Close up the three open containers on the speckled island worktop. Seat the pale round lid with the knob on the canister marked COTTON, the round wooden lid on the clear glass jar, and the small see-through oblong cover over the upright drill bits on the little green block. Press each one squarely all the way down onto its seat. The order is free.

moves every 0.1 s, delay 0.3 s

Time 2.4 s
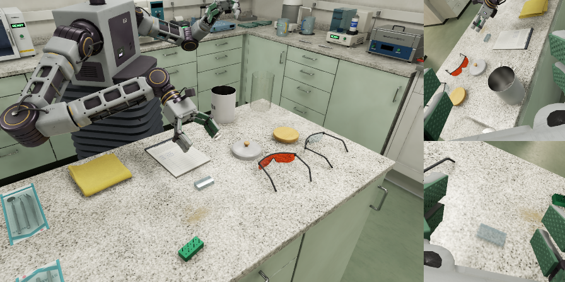C533 R496617428559555441429501430101e369604429 L514556580476539411407518533112e469602676

R495516494500506501500e513474492
R495511495500505500500e510481495
R495510497500503500500e508490498
R496508498500503501500e507494498
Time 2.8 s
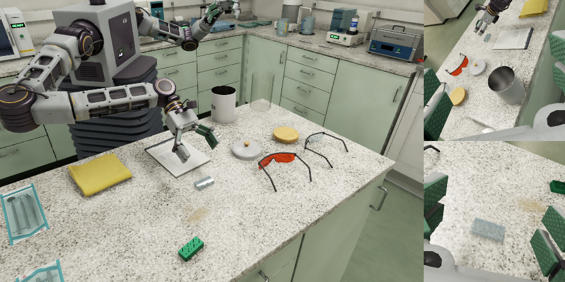C533 R496625426554555436423501436101e372587422 L514556580476539411407518533112e469602676

R497505499e506498499
hold
R499499501500500500500
hold
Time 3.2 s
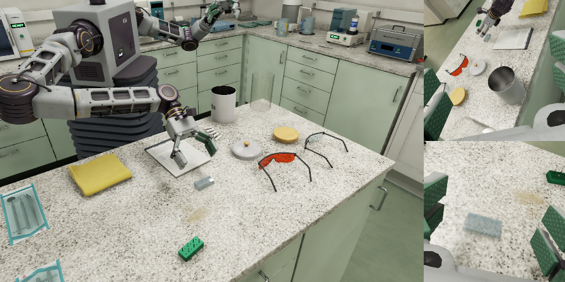C533 R494630424549555433419500441101e376579420 L514556580476539411407518533112e469602676

hold
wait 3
R498497502
hold
hold
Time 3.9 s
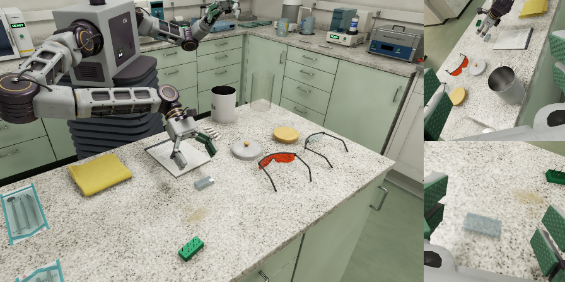C533 R494631424549555433419500441101e376579420 L514556580476539411407518533112e469602676

hold
R500500500500500500493e503502500
R501503498e505500500
R502505497e506500500
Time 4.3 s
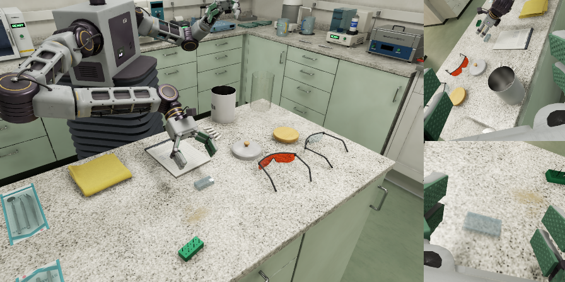C533 R494631424549555433419500441101e376579420 L514556580476539411407518533112e469602676

R502505498e507499500
R502505498500500500491e508498500
R501504498e507498500
R501505499e506496499
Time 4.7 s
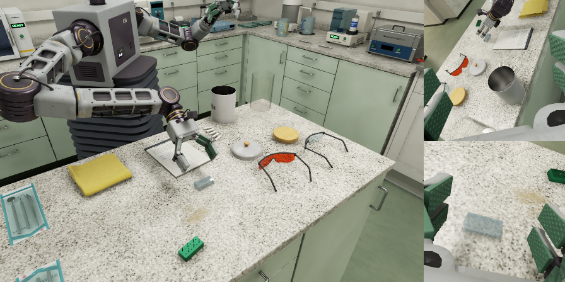C533 R495633423549556433419500441094e377578420 L514556580476539411407518533112e470602676

R501505499e506496499
R501504498500500499500e507497500
R501505498e507499500
R501505499e507499500
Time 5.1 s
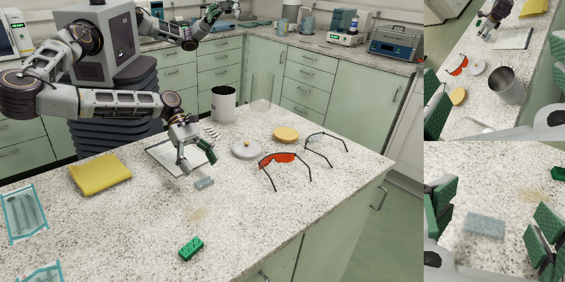C533 R496635422549556433419500441085e379576420 L514556580476539411407518533112e469602676

R501504499e509497500
R501503499500500500497e509496500
R501504499e510496500
R501505499e509496500
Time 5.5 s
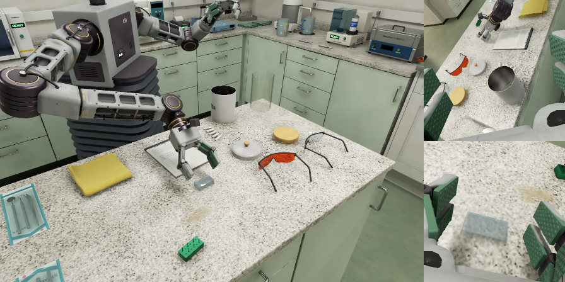C533 R497638421549555433419500441085e381574420 L514556580476539411407518533112e469602676

R500506499e509496500
R500506499e509495500
R501506499e511495500
R501507499e512493500
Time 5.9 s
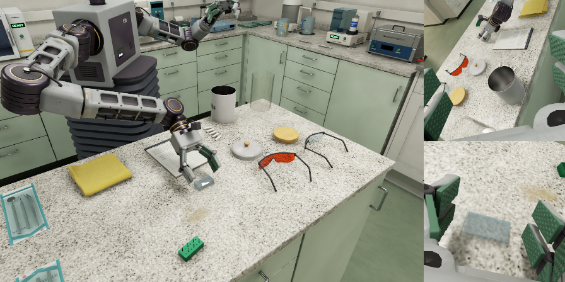C533 R497641420549555432419500442082e384572420 L514556580476539411407518533112e469602676

R501508499500500500497e513492500
R500505500e510495501
R500501500500500500497e506497500
hold
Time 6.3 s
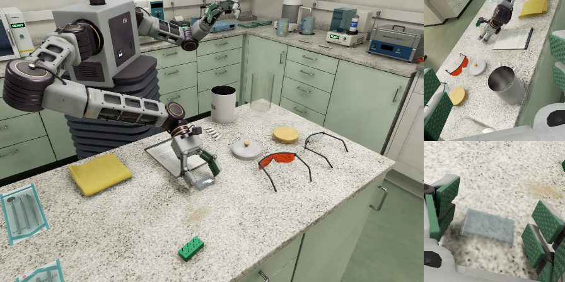C533 R498645419549555432419500442082e387570420 L514556580476539411407518533112e469602676

R499498501500500500460
R499498501500500500460
R499498501500500500460
R499498501500500500490
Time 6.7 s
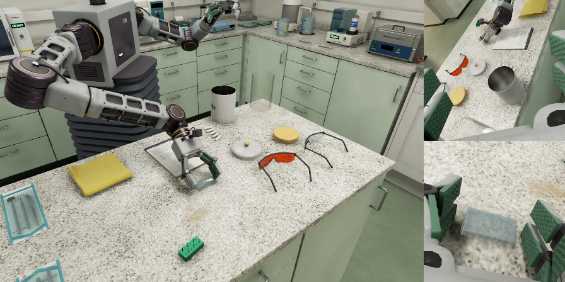C533 R498646419549555432419500441077e388568420 L514556580476539411407518533112e469602676

R499498501500500500490
R499498500500500500490
hold
hold
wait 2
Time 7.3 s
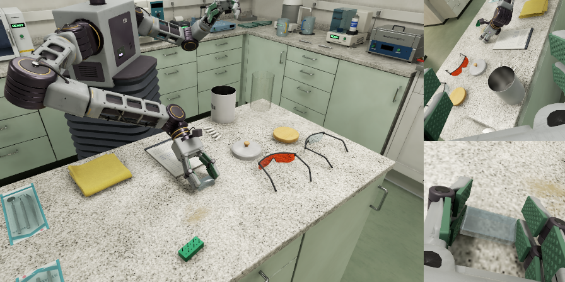C533 R498646419549555433419500441059e388568420 L514556580476539411407518533112e469602676

hold
R499488501
R499478499500499500500
R498472492500498500500
R497474483500497500500 L498498501
R496480470499496500500
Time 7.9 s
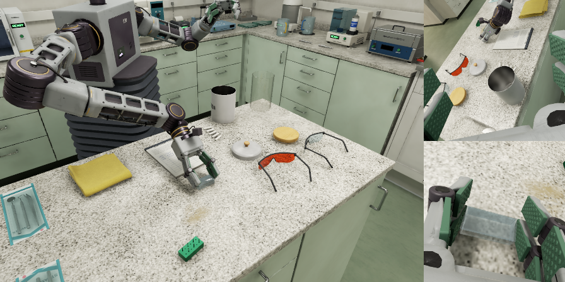C533 R498643419549555433419500441059e388568420 L514556580476539411407518533112e469602676

R494490459500496500500
R493495451500495500500
R493497449500495499500
R493497448499495499500
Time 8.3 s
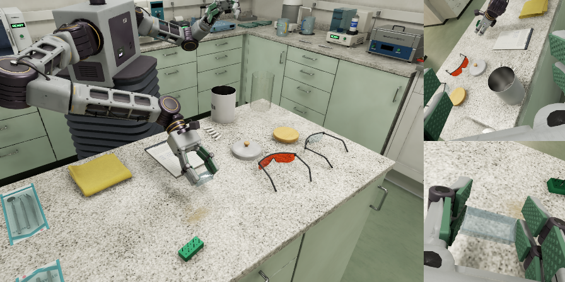C533 R497635410552555435422500438059e378568419 L514556580476539411407518533112e469602676

R493498449499495500500
R493498449500495500500
R493499450500495500500
R494502454500496500500e500502501
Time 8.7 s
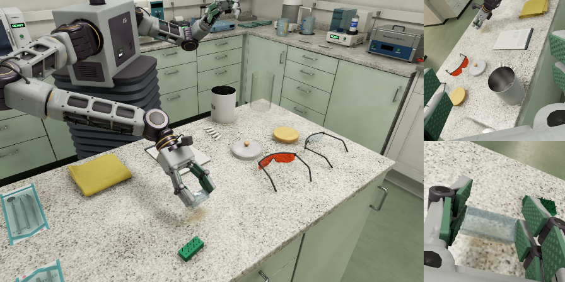C533 R495634388556555439426500432059e368569420 L514556580476539411407518533112e469602676

R494503459499497500500e504502500
R496502469499498500500e506501500
R497501480
R498500491500499500500
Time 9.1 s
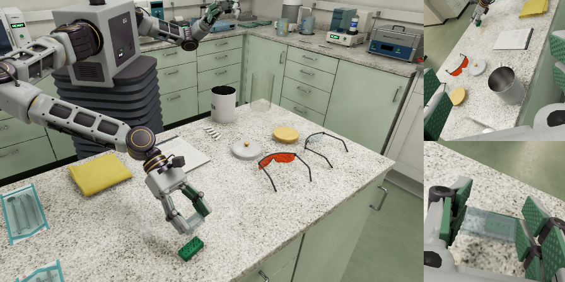C533 R493635368560555442431500428059e364569421 L514556580476539411407518533112e470602676

hold
R499497501
hold
hold
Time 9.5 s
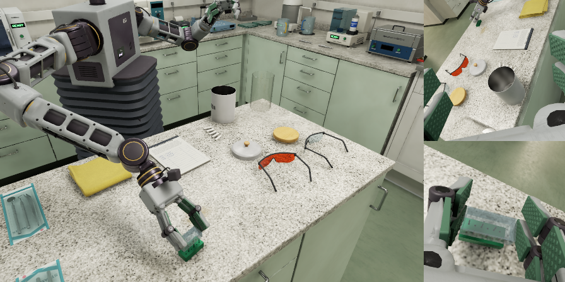C533 R492637360561555443432500426059e366570421 L514556580476539411407518533112e469602676

hold
R501503501
R502508500
R502510501
R500509501
R499508501
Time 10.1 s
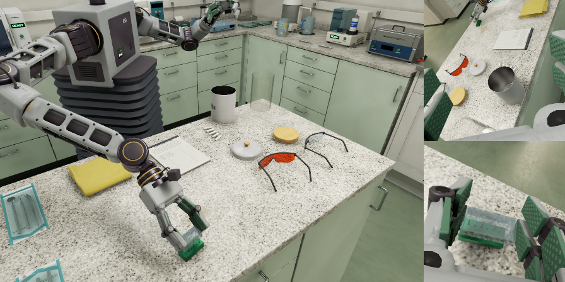C533 R492637360561555443432500426059e366570420 L514556580476539411407518533112e469602676

R499506501
R499506502
R499508501
R499508501
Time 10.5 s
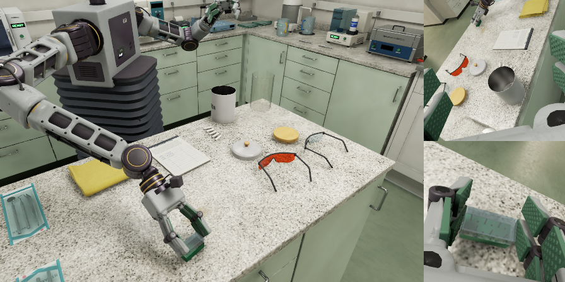C533 R493642359561555443432500426059e369569420 L514556580476539411407518533112e469602676

hold
R499508501
hold
R499507501500500501525
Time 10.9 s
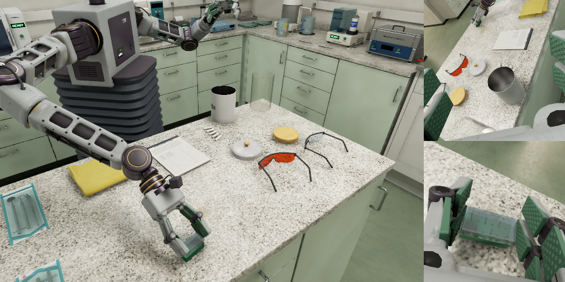C533 R493642359562554443432500427059e370569420 L514555580476539411407518533112e470602675

R499504501
R500497500
R499492502
hold
R498496502
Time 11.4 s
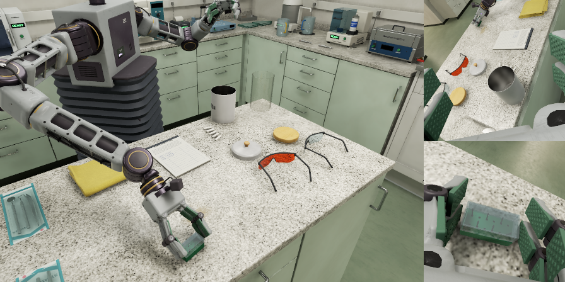C533 R493644359561555443432500427075e370569420 L514556580476539411407518533112e470602676

L499499502
hold
R499498501
R498492502500499500500
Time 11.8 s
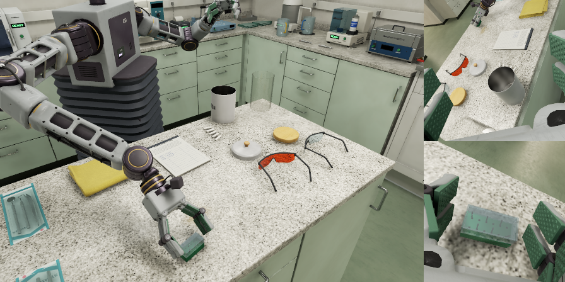C533 R493643360561555443432499426084e369569420 L514555580476539411407518533112e469602676

R498482504500498500500
R499474510500497500500
R502471519500495500500
R507475531500494500497
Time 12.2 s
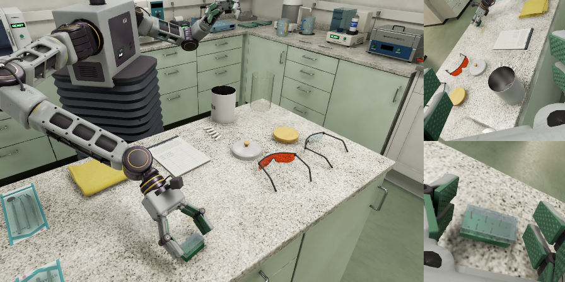C533 R493642360561555444432500426084e368569420 L514556580476539411407518533112e469602676

R514483542500493500500
R518490550500492500497
R519493553501492500500
R519494554501491500497
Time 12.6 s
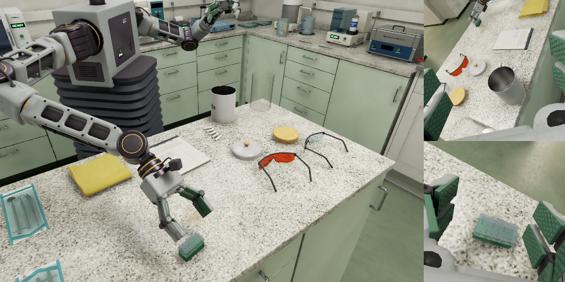C533 R493633365564555447437500423084e363570421 L514556580476539411407518533112e469602676

R518495554500491500500
R517495554500491500500
R518494554500490500500
R519494554501490501496
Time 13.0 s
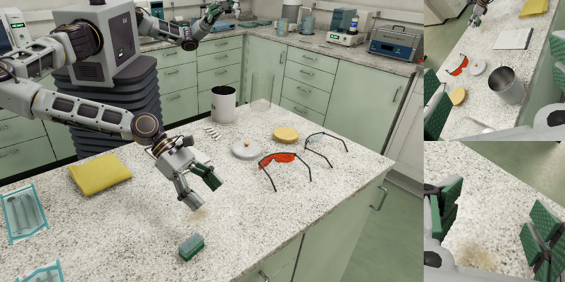C533 R501629385570556455445500416077e364569421 L514556580476539411407518533112e470602676

R519494554501490501500
R518494555500490500497
R517494554500490500500
R517494554500491500500
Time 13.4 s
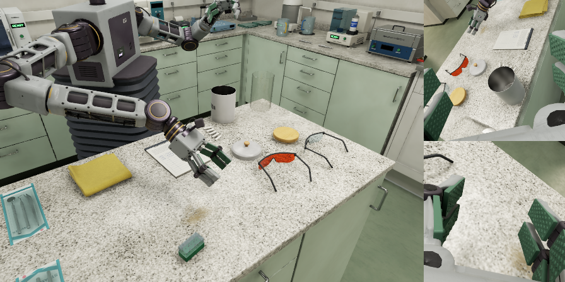C533 R509628410575556466459500409072e369568420 L514556580476539411407518533112e470602676

R518494554501491500500e531494500 Le501499499
R519494555501492500496
R520493557500492500500
R518494556500492500500
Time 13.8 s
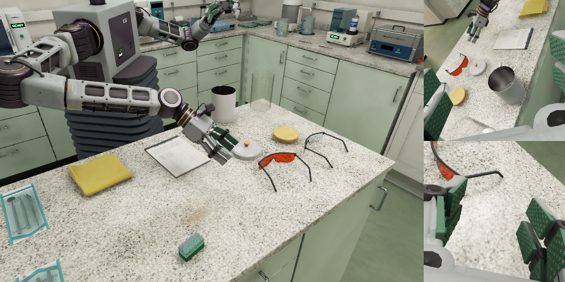C533 R517626432579557476472500404069e377567419 L514556580476539411407518533112e470602676

R515495547500494500500
R512495538500495500497e530494506
R508496528500497500500e524494505
R505496517500498500500e515497503
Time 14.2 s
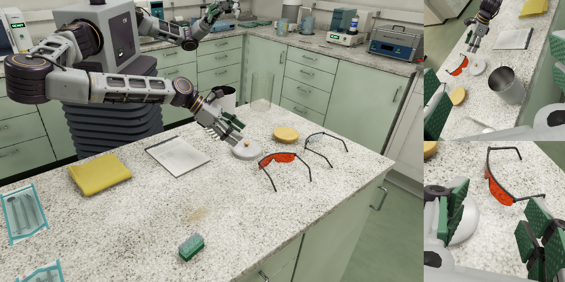C533 R525625454581557486482500402065e390565420 L514556580476539411407518533112e469601676

Re508499502
hold
hold
hold
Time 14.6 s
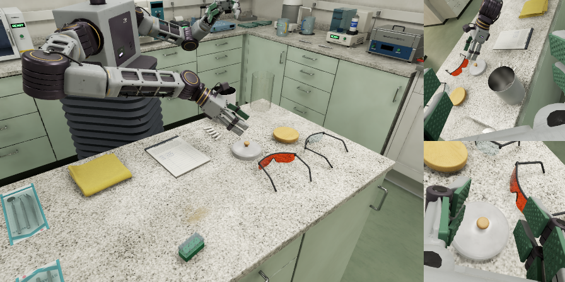C533 R529623467581557489487500401062e399563421 L514556580476539411407518533112e469601676

hold
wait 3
R503506499500500500493
R507514499500500500485
R510520499
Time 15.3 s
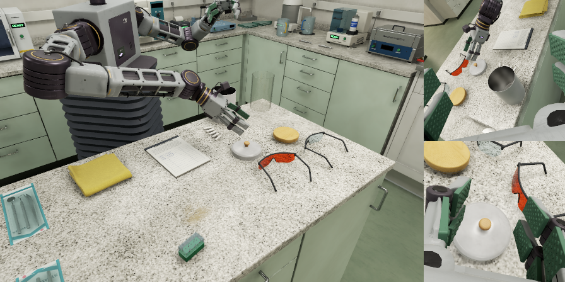C533 R530623467581557490488500401062e400563421 L514556580476539411407518533112e469601676

R510521499500500500494
R508519499
R506516500
R504514500e513502504
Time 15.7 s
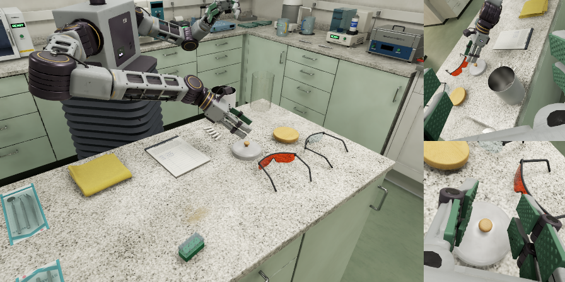C533 R532629466581558490488500401047e403564422 L514556580476539411407518533112e469601676

R502512501
R501507500
hold
hold
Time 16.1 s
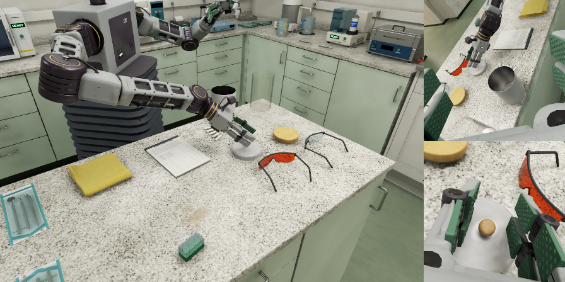C533 R536637466581558490487500401043e408566424 L514556580476539411407518533112e469601676

R499497501500500500460
R499498501500500500460
R499498501500500500460
R499499500500500500470
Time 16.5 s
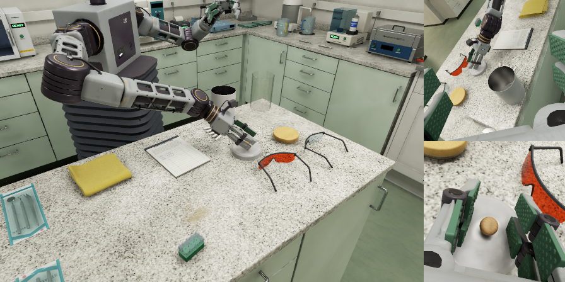C533 R536639465581558490487500401043e409567424 L514556580476539411407518533112e469601676

R499498500
hold
hold
hold
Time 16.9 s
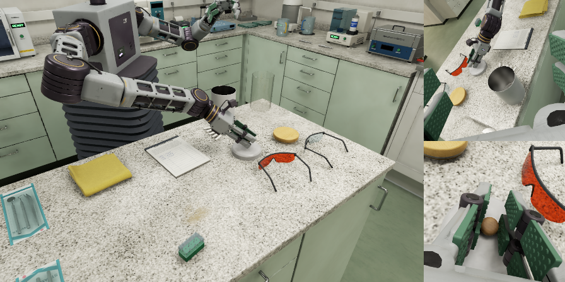C533 R536639466581558490487500401019e409567424 L514556580476539411407518533112e469601676

R498488502500499500500
R498476504500498499500
R496464510500496499500
R494458517500494500500e494486499
R491457528500493500500e497485500
R490459536500492500500
